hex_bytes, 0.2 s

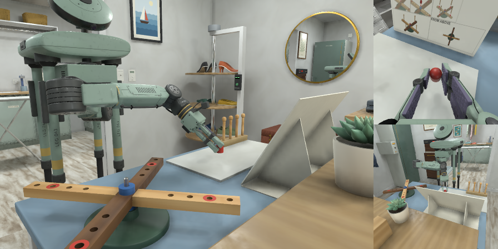R 109 235 867, 70 67 -26, -34 0 -94, 27. Base. Camera 315, 0 19 98, 100 0 0

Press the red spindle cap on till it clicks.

823A387317318068BEFFF800800800
